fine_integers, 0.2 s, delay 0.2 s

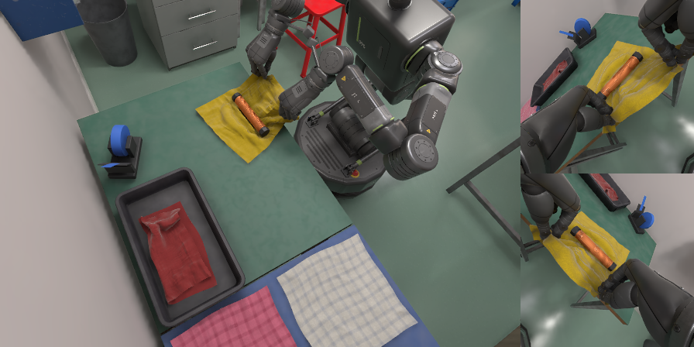R 497 -80 865, -8 -2 -100, 97 25 -8, 0, tips 15 39 125, 25 48 125, 6 48 126, -10 43 56, -22 42 51. L 498 88 855, -8 2 -100, -98 16 8, 0, tips 16 -41 126, 25 -51 126, 9 -52 128, -10 -43 56, -22 -42 51. Base. Camera 921 548 1644, -27 -37 -89, -87 49 7
49671,-8026,86484,-18972,-24417,1007,0,1542,3882,12542,2503,4842,12513,575,4787,12619,-1004,4257,5582,-2176,4155,5083,49761,8789,85518,20038,-23516,-974,0,1623,-4121,12605,2538,-5127,12603,908,-5161,12762,-1000,-4315,5581,-2185,-4182,5063,0,0,0

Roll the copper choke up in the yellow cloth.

55066,-7586,91082,-18605,-24915,600,0,1716,6455,11495,2042,3722,12073,491,3636,11962,-1053,4194,5630,-2137,4154,5084,54362,9112,88989,20630,-23243,-567,6,1752,-6860,11431,2047,-3725,11997,426,-3613,11862,-1012,-4341,5569,-2115,-4100,5141,7,6,-1
